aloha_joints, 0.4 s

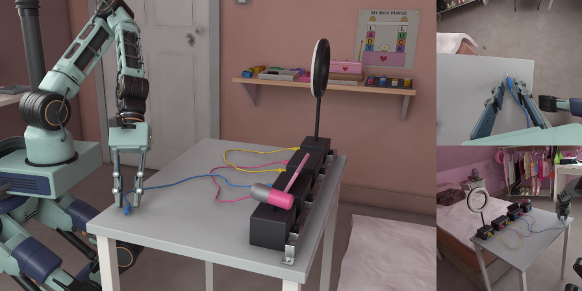R joints -68 44 -90 140 39 24 27, 362 -190 30, 14 -55 -82, -97 -25 0, 28. Torso joints 124. Base. Camera 799 -1041 488, -23 92 -33, 97 24 0
[-1.182, 0.776, -1.579, 2.447, 0.675, 0.422, 0.475, 0.20, 0.124, 0.000, 0.000, 0.000]

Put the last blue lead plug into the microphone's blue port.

[-1.174, 0.772, -1.565, 2.451, 0.680, 0.410, 0.473, 0.20, 0.124, 0.000, 0.000, 0.000]
